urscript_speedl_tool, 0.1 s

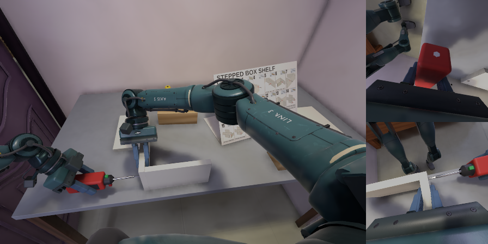R -132 474 326, 8 84 -54, -99 1 -14, 18. L -281 504 269, 54 84 0, -14 9 99, 42. Base. Head -22 42. Camera 578, 0 67 74, 100 0 0

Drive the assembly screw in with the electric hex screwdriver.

speedl(in_tool([0.002, 0.006, 0.002, 0.00, 0.00, 0.00]), a=5) # right
rq_move(255) # right
speedl(in_tool([-0.009, 0.000, 0.006, 0.00, 0.00, 0.00]), a=5) # left
rq_move(181) # left
set_base([0.000, 0.000, 0.00])
set_head([0.00, 0.00])
